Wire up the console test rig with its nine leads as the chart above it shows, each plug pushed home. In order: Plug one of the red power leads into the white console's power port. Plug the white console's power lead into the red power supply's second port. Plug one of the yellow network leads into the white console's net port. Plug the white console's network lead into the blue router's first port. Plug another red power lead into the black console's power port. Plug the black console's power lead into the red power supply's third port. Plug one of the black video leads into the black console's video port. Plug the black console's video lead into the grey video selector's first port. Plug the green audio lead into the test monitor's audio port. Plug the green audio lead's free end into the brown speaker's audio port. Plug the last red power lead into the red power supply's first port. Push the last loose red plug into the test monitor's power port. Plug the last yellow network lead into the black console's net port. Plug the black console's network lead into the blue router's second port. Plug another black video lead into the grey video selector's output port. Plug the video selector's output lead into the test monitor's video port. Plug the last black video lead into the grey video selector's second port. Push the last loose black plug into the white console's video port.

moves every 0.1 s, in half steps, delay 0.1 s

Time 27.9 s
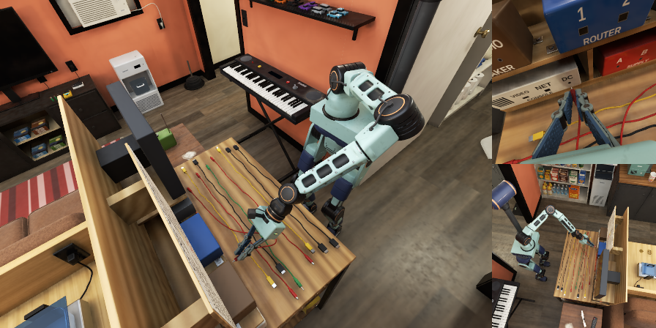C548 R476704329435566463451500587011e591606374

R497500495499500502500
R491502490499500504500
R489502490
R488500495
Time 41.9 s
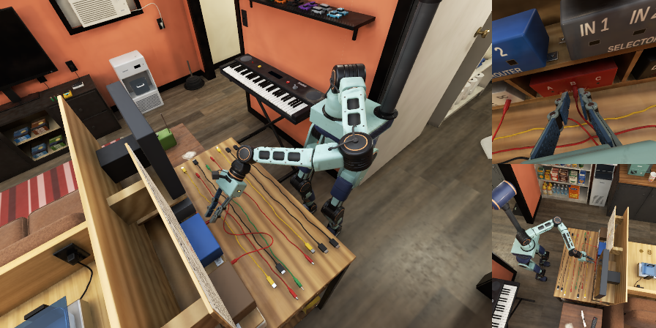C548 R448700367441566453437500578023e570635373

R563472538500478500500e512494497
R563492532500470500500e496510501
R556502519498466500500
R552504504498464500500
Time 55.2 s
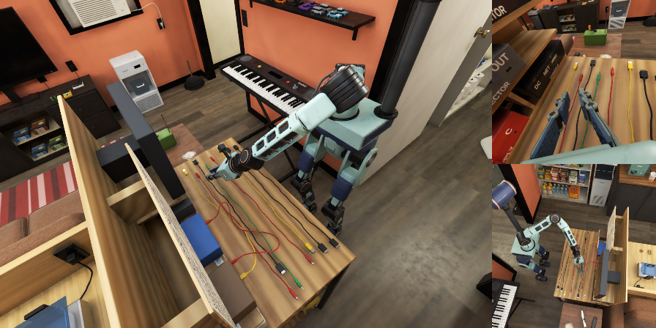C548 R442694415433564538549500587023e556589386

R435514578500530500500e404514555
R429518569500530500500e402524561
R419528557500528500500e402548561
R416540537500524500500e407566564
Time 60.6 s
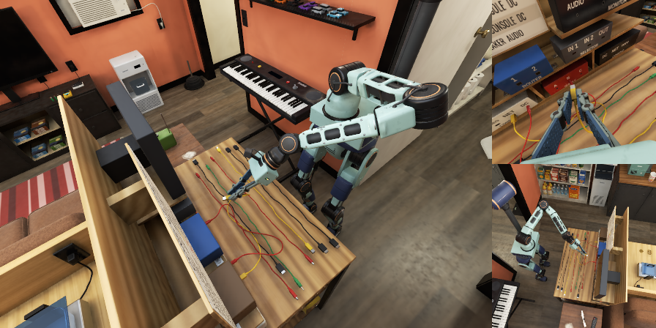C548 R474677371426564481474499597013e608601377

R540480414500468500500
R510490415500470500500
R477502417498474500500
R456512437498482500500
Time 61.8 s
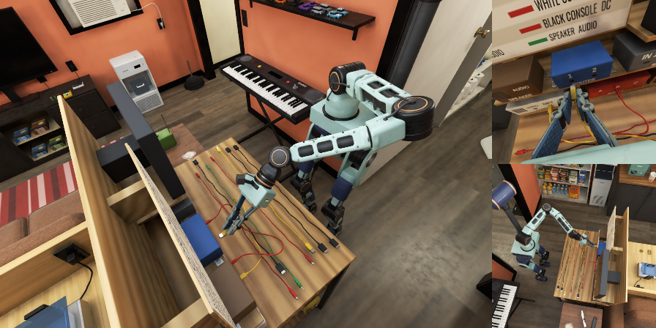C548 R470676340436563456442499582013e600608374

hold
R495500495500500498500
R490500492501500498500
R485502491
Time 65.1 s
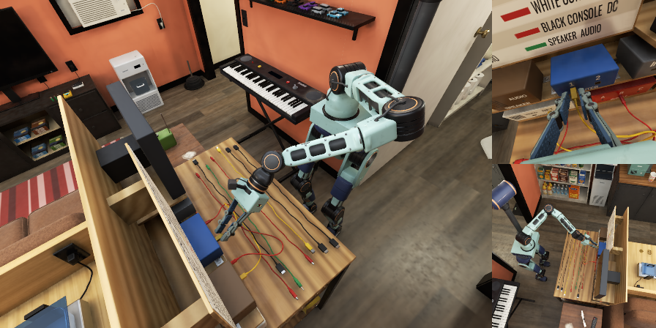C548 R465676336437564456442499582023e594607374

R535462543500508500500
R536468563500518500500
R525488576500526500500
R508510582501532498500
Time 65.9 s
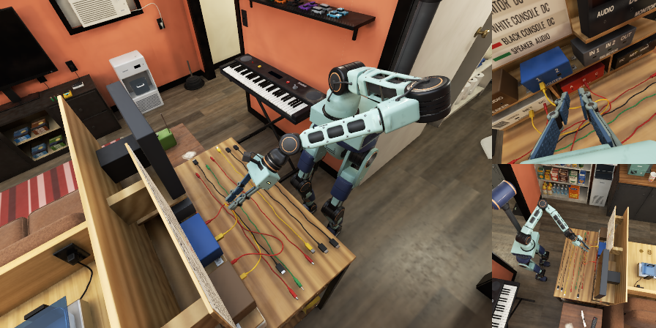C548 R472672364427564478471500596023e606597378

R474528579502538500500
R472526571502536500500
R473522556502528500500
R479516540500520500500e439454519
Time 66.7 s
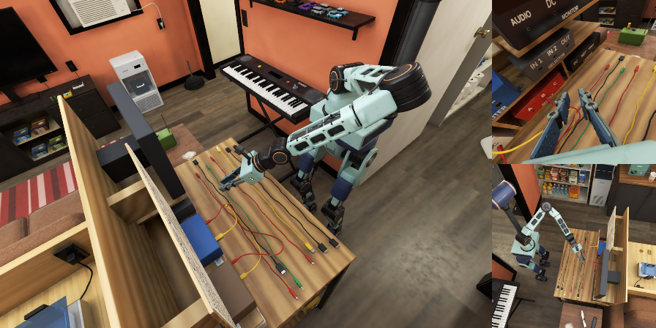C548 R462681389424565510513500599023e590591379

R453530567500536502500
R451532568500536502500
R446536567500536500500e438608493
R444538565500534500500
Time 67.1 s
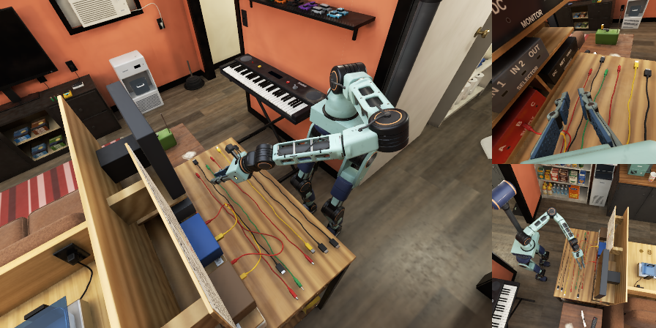C548 R451687403429564529538500593023e585618372

R442542566500534500500
R439544562499534502500
R436546559499534502500e405574534
R436548557500532500500
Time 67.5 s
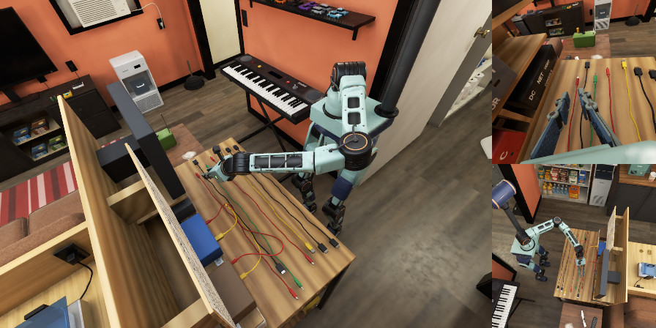C548 R438696417440564547561500579023e567636374

R444542549500528500500
R454534540499522502500
R466526529499516502500
R476516518498510500500
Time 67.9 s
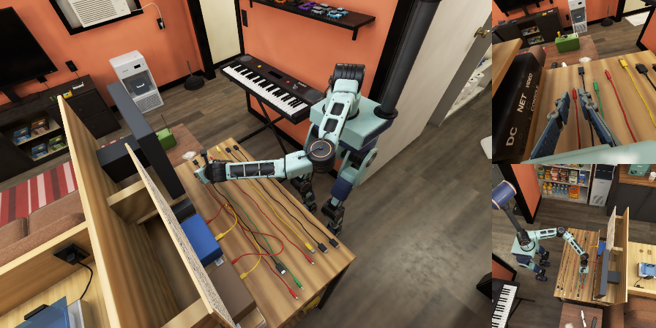C548 R426706427452564560577499563023e546648384

R488510509500504500500
hold
R500500500
hold
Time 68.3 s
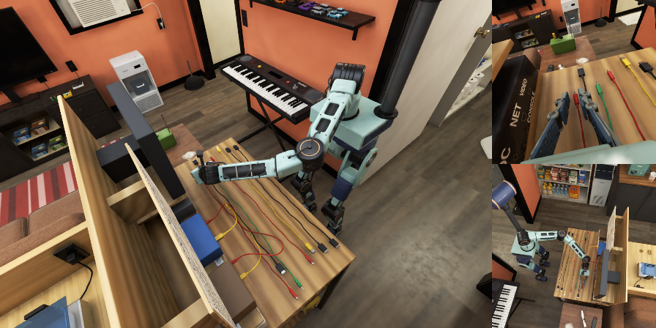C548 R422709430455564562580499559023e541649388

R500500500498500500497
R498510500
R495522503500498500500
R495530503
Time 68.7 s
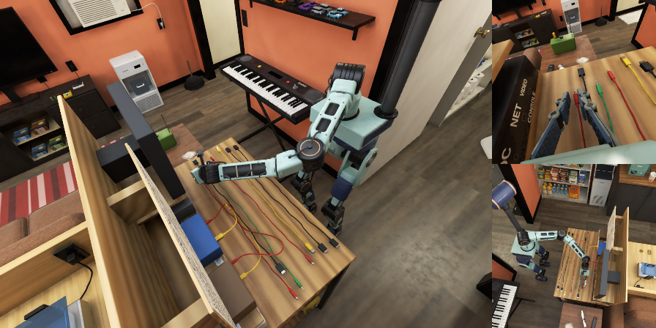C548 R422709430454565561580500559020e541649388

R499530502
R500524502
R500516500e496496501
R500508498
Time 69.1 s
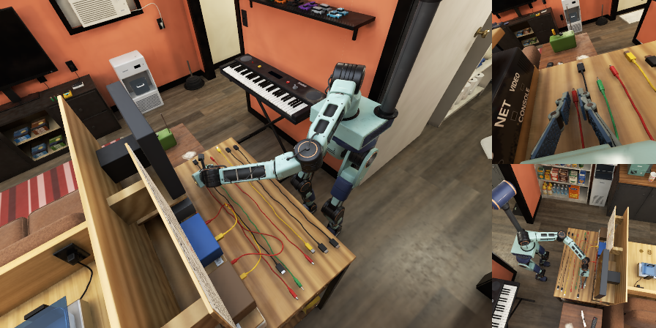C548 R422715431454564561580500560020e540652389

hold
hold
R500500502500500500480
hold
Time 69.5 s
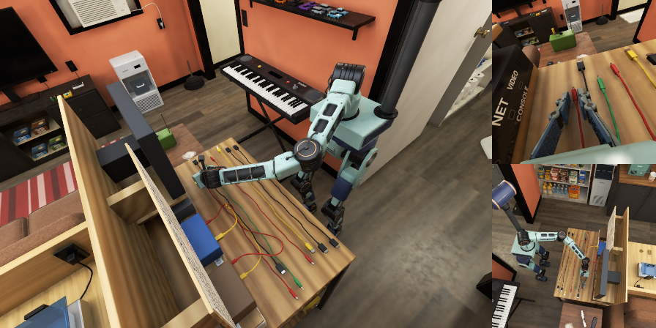C548 R422716431454564561580500560020e539651389

hold
hold
hold
hold
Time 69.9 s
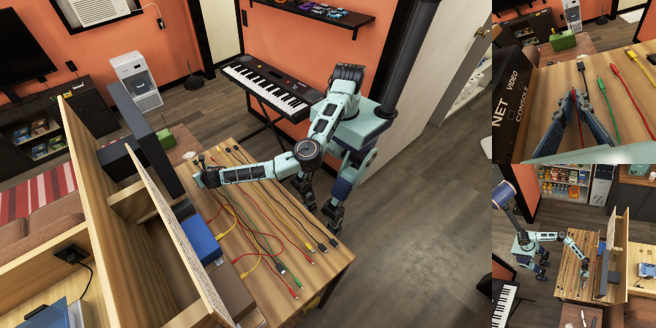C548 R422716431454564561580500560011e539651389

hold
hold
R511480501500496500500
R526460504500490500500
R536448503500482500500
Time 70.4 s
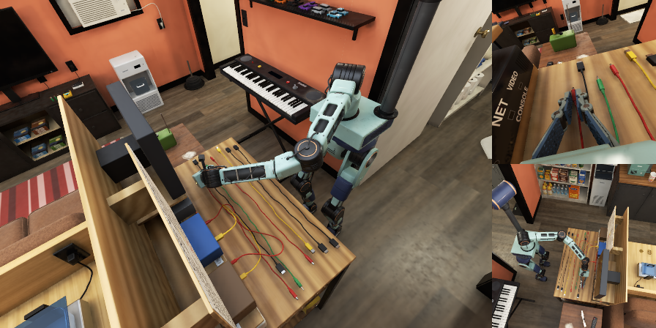C548 R422715431453564561579500561010e541650388

R539450507500474500500
R534464506500468498500
R528478503500466498500
R520488499502466500500e509398494
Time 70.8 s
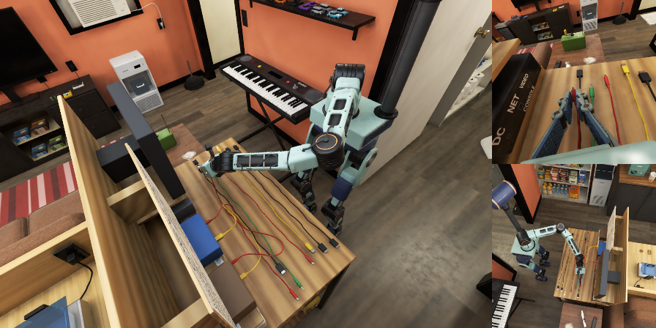C548 R430705432442565550566501575010e553635379

R516496500501468498500e476370520
R515502502501474496500
R510498500501478498500e417330597
R506490492502478500500e419358613
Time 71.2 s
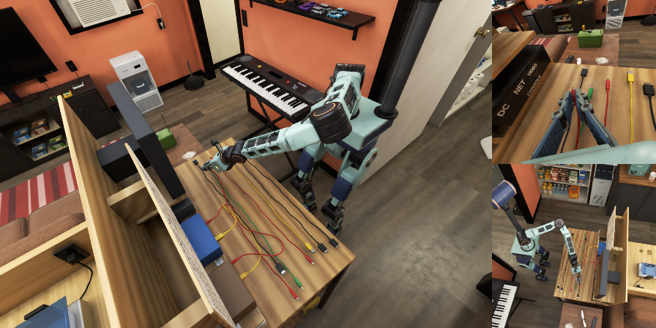C548 R434704433433565536547500589010e548607383

R502488485500472500500e434394609
R503492481498468499500e446426600
R503494479498464499500e457444591
R506496482498464499500e463458583
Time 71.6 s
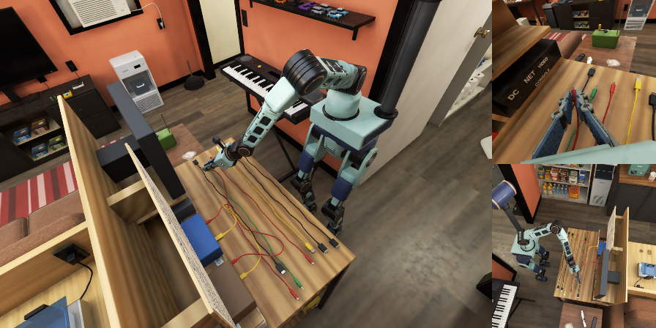C548 R435702430427564522528499596010e533582405

R506498482498464499500e467470576
R504498483498464499500e470478569
R504500483498464499500
R501500481500464498500
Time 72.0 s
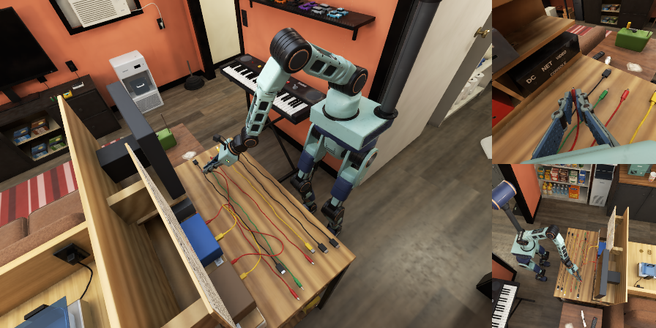C548 R436700426424565501501499600010e526575421

R501502481500464498500
R499500480498464500500
R497500478498464500500
R492502477500464498500
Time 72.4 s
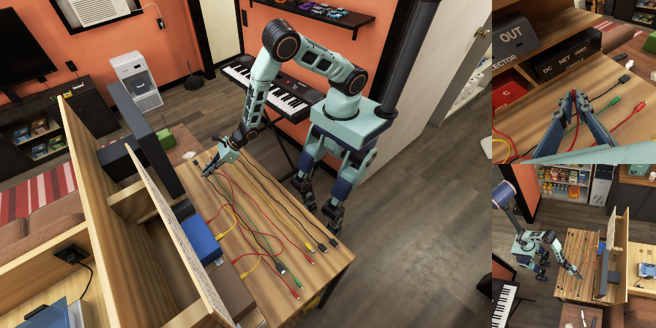C548 R437700421426564481475500597010e520573434

R480506470500466498500
R466512463500466500500
R456516464500474500500
R451516467500486498500
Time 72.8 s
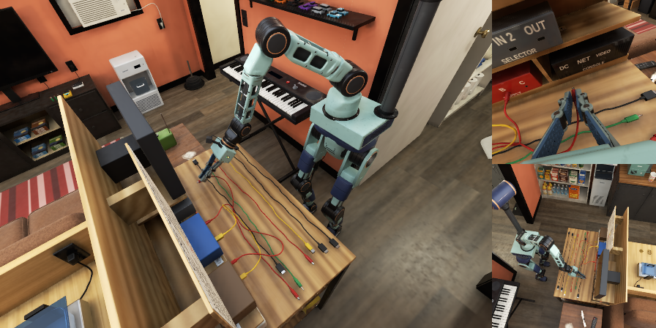C548 R432701414434565462450500587010e515576445

R458514473500492498500
R469510481500496500500
R483504488
R495502495
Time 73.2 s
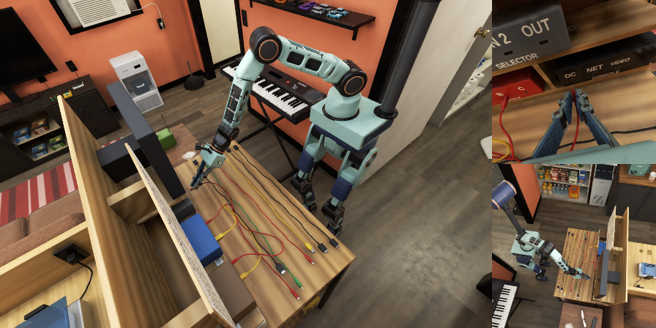C548 R423703408437565457443500582010e510582448

hold
hold
R496500501500498500500
R492498500500496502500
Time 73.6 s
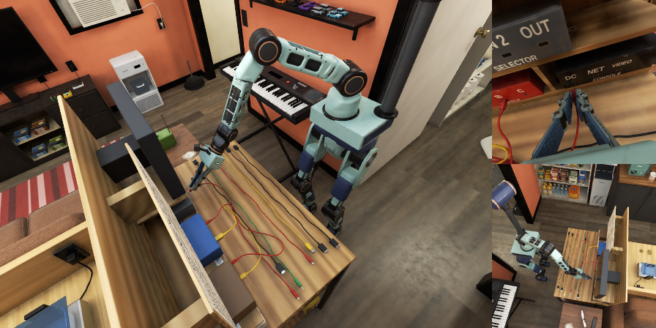C548 R423704407437565457443500582010e510583448

R491498498
R493498496
R492500494
R493500496
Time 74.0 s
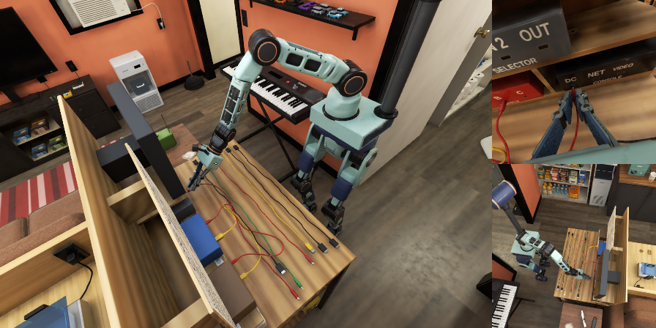C548 R421703407438564456442500581010e509583449

R493500496
R493500496
R493500496
R492500494
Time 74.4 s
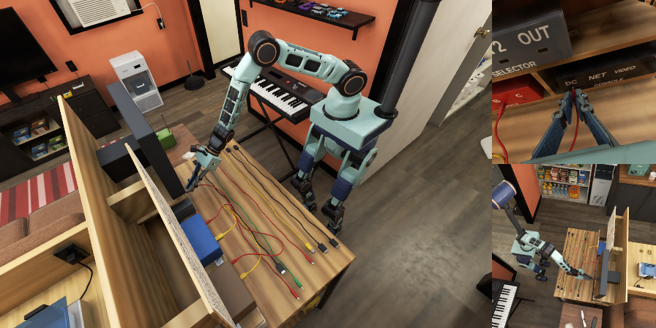C548 R419703406438564456442500581010e509584449

hold
R495500495500500500500
hold
hold
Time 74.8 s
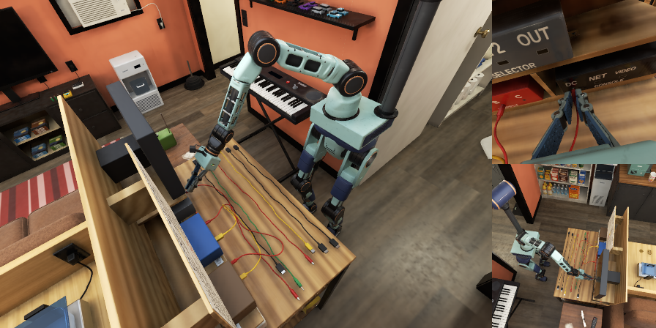C548 R419703405438565456442499582010e509585449

R490500494
R485500489
R481498488
R480498484
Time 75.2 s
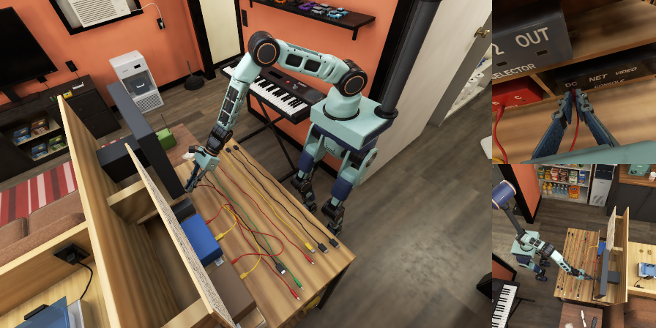C548 R418703405438566457442500582010e508585449

R480498486
hold
R492496494
R497498497
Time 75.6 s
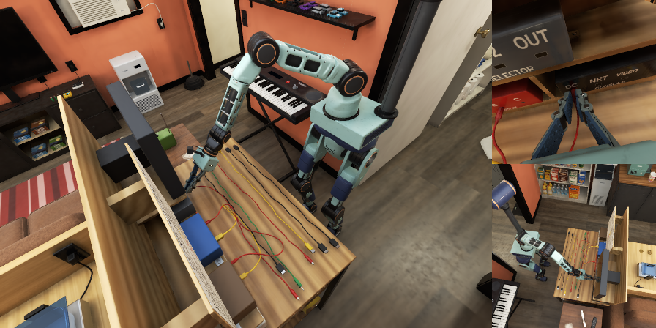C548 R417703404439566457442500582010e508586449

R502498500
R504498501
R504498501
hold
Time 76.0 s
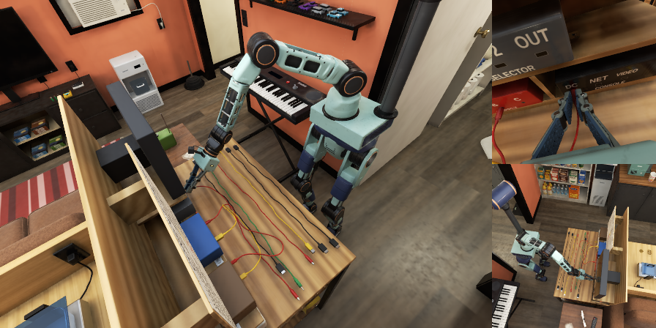C548 R417703404438565456442499582010e508585448

hold
R505498503500500500511
hold
R502498501
hold
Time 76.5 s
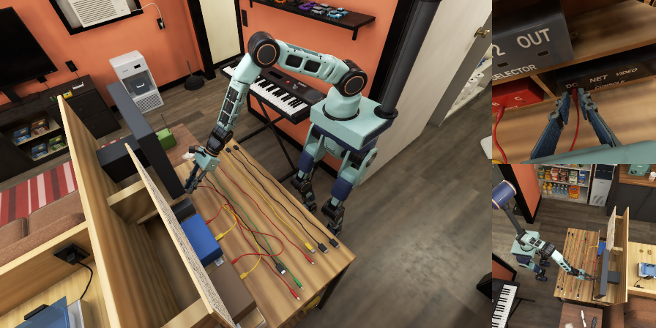C548 R418703405437565456442499582022e509585448

R507492504
R522474515
R542454519500496500500e530450511
R559440514500490500500
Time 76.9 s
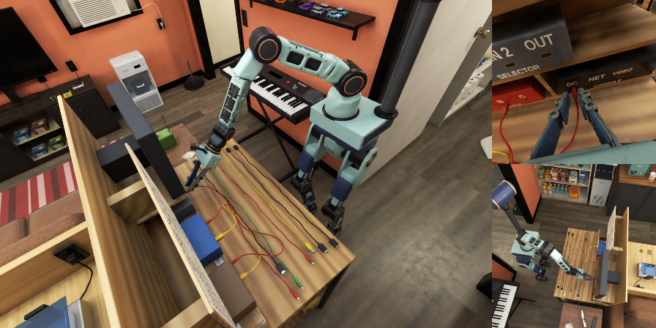C548 R421699407437565456442499582022e510582449

R574438500500484500500
R582442484500476500500
R588448472500470498500
R589448468500468498500
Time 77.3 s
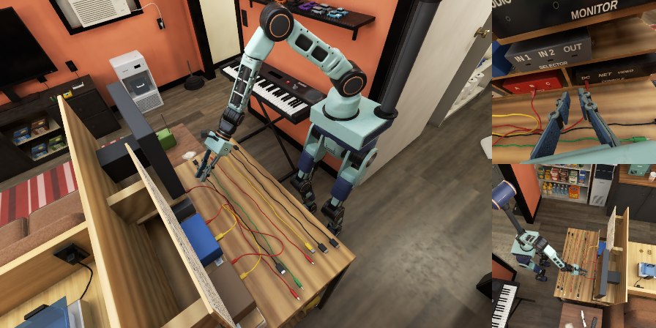C548 R438686406444564448431499573022e520568454

R588450466500468498500
R589456459498466499500
R589462451498466499500
R585470442500466500500
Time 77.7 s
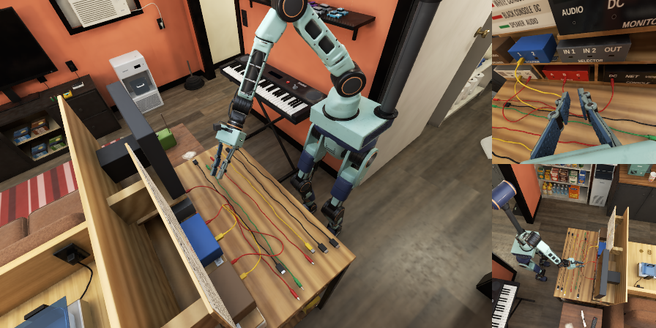C548 R457676399458564436416499555022e530557459

R580478433500466500500
R576488424500466498500
R568496417500466498500
R563506412500468498500
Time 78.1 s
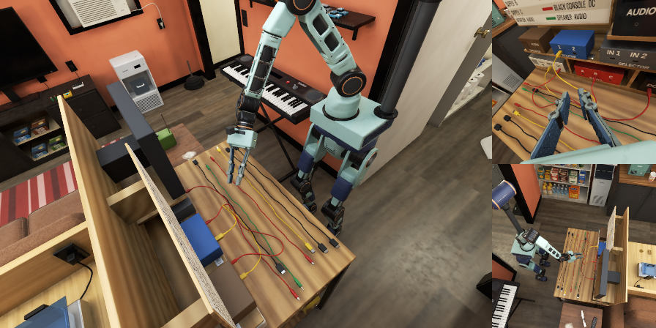C548 R475671384475565428405499532022e536553457

R556510412500470500500
R556510410500470500500
R558510409500470500500
R558510409498470499500
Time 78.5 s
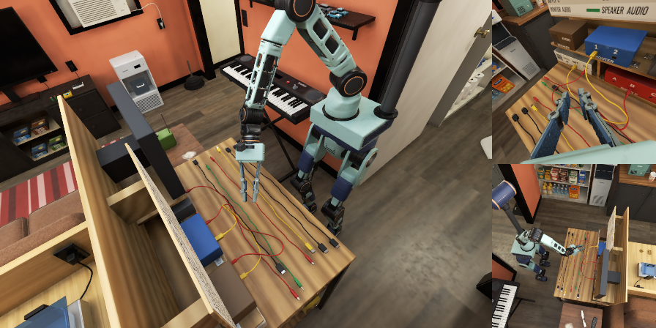C548 R488674365492565424400499510022e533556451

R556510412498470499500
R554512410500470500500
R554512410500472502500
R555512412500472500500
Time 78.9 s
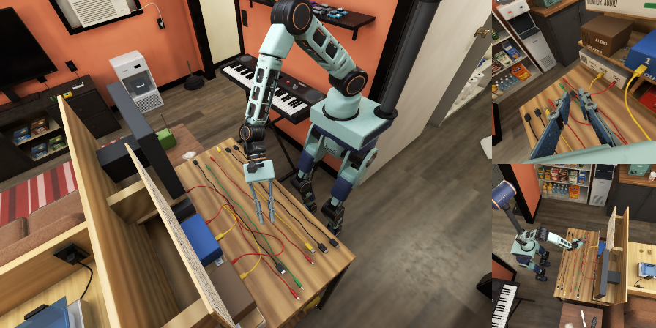C548 R501676345510565425401500486022e529561440

R553518413500472500500
R548528412500470500500
R539540414500470500500
R527554419498472500500
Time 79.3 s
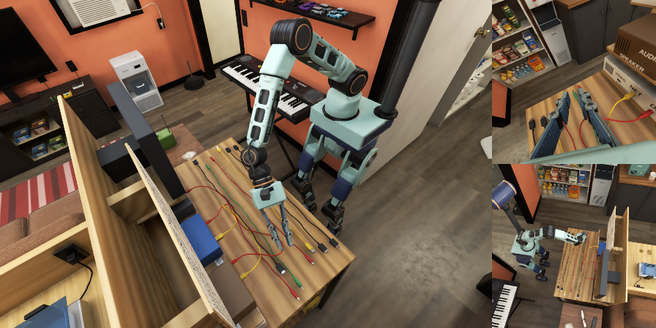C548 R513681325527565429407500464022e528569426

R515570428498476500500
R501582438498478500500
R494582450498482500500e477604450
R491572463500486500500
